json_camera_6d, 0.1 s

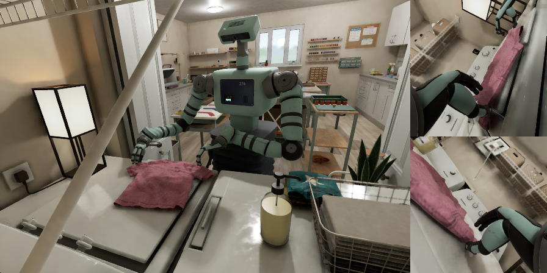R -319 124 938, -11 94 -33, 1 -33 -94, 36, tips 13 15 104, 18 64 106, 3 64 105. L -7 125 886, -24 95 -21, 74 32 58, 35, tips 13 -16 104, 18 -63 105, 4 -64 105. Base. Camera 470, -6 -93 -35
{"right": {"position": [-0.319, 0.124, 0.938], "rotation": [0.994, 0.103, -0.029, 0.007, -0.331, -0.944], "gripper": 0.036, "thumb": [0.013, 0.015, 0.104], "index": [0.018, 0.064, 0.106], "middle": [0.003, 0.064, 0.105]}, "left": {"position": [-0.007, 0.125, 0.886], "rotation": [-0.621, 0.013, 0.784, 0.745, 0.322, 0.585], "gripper": 0.035, "thumb": [0.013, -0.016, 0.104], "index": [0.018, -0.063, 0.105], "middle": [0.004, -0.064, 0.105]}, "base": [0.000, 0.000, 0.000]}

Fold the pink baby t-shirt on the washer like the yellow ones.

{"right": {"position": [-0.320, 0.124, 0.939], "rotation": [0.994, 0.103, -0.028, 0.007, -0.331, -0.943], "gripper": 0.037, "thumb": [0.013, 0.015, 0.104], "index": [0.018, 0.064, 0.106], "middle": [0.004, 0.064, 0.105]}, "left": {"position": [-0.007, 0.124, 0.887], "rotation": [-0.621, 0.013, 0.784, 0.745, 0.322, 0.585], "gripper": 0.035, "thumb": [0.013, -0.016, 0.104], "index": [0.018, -0.063, 0.105], "middle": [0.003, -0.063, 0.106]}, "base": [0.000, 0.000, 0.000]}
